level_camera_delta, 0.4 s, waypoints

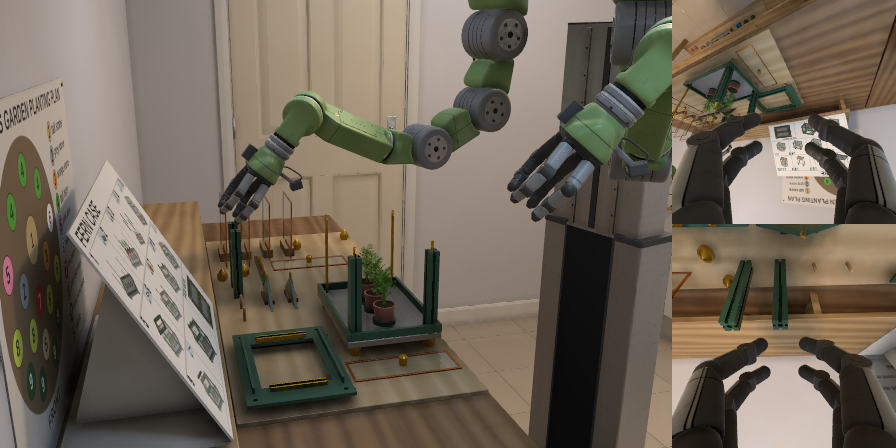R -220 345 1332, -62 77 -15, 24 0 -97, 34, tips 19 -25 146, 18 25 146, -18 25 146, -18 -25 146. L 264 214 889, -63 76 12, -19 0 -98, 52, tips 18 34 147, 18 -33 146, -18 -33 146, -18 34 146. Base. Camera 550, 0 27 96, 100 1 0

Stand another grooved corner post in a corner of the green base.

R493510504500500501499t500500500i500501500m500500500r500500500 L500500500500500500501t500499499i500500500m500500500r500500500 B500500500
